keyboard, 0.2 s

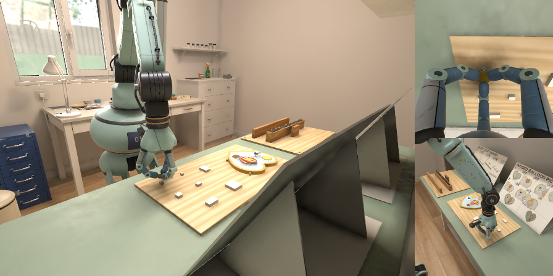R -128 302 554, 0 100 1, 96 0 28, 15, tips 0 -16 133, 13 7 132, -13 8 133. Base. Camera 335, 0 32 95, 100 -1 0

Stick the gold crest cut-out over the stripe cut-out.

> d10 r21 w4 x15
